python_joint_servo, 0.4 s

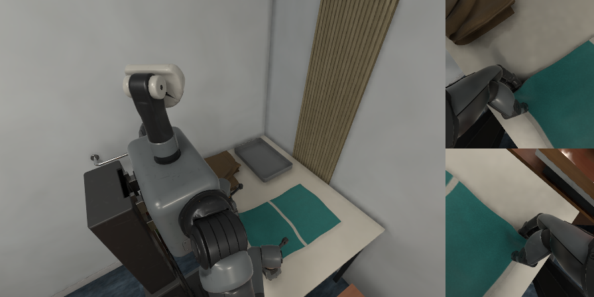R joints -12 46 -54 113 15 -59 147, 296 -144 31, 9 69 -72, 5 -72 -69, 26, tips 17 25 124, 25 69 125, 6 67 123, -14 67 121. L joints -17 33 -48 110 11 -65 136, 303 107 33, 5 -70 -71, -9 -71 70, 26, tips 17 -26 123, 25 -68 124, 6 -68 124, -14 -67 121. Torso joints 788. Base. Camera -6 -427 1034, 34 68 -64, 86 -50 -8
right.servo_j([-0.213, 0.805, -0.940, 1.969, 0.268, -1.030, 2.561])
right.gripper.move(0.026)
right.move_thumb(0.017, 0.025, 0.124)
right.move_index(0.025, 0.069, 0.125)
right.move_middle(0.006, 0.067, 0.123)
right.move_ring(-0.014, 0.067, 0.121)
left.servo_j([-0.289, 0.578, -0.830, 1.922, 0.189, -1.135, 2.368])
left.gripper.move(0.026)
left.move_thumb(0.017, -0.026, 0.123)
left.move_index(0.025, -0.068, 0.124)
left.move_middle(0.006, -0.068, 0.124)
left.move_ring(-0.014, -0.067, 0.121)
torso.move(0.788)
base.move(0.000, 0.000, 0.000)

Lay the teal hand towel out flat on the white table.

right.servo_j([-0.237, 0.864, -0.904, 1.982, 0.314, -0.988, 2.528])
right.gripper.move(0.027)
right.move_thumb(0.017, 0.026, 0.124)
right.move_index(0.025, 0.067, 0.125)
right.move_middle(0.006, 0.072, 0.124)
right.move_ring(-0.015, 0.067, 0.121)
left.servo_j([-0.309, 0.629, -0.787, 1.947, 0.239, -1.115, 2.331])
left.gripper.move(0.025)
left.move_index(0.025, -0.067, 0.124)
left.move_middle(0.006, -0.067, 0.124)
left.move_ring(-0.015, -0.068, 0.121)
